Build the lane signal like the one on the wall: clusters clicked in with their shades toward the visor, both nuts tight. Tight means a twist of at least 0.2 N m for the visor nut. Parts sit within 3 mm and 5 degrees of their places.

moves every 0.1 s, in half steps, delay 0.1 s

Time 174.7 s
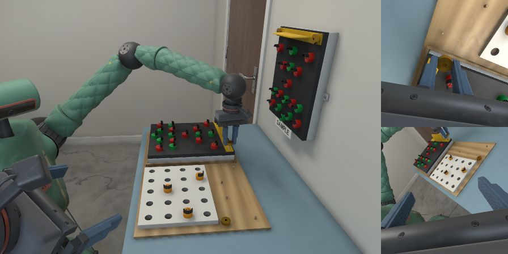C524 R461563327534540585579537451110e344617261 L536614466500600500404500472024e433544539

L508496548502486500500
L502498520
hold
hold
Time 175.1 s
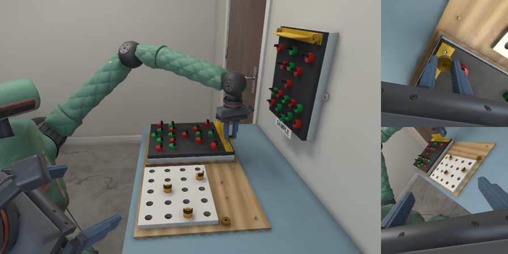C524 R461563327534540585578537451110e344617261 L538614474500600500407500464024e432544544

L498516502
L496534504
L498538504498500500500
L498528502
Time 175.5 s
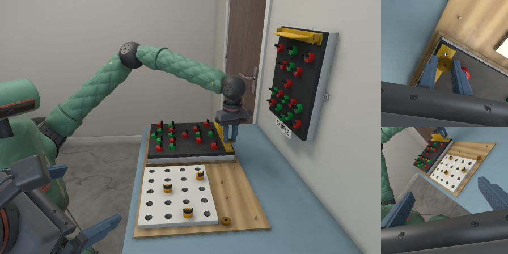C524 R461563327534540585579537451110e344617261 L538619474500600500407500464024e433545544

L498520500
L496516500
L498508502
L498502502
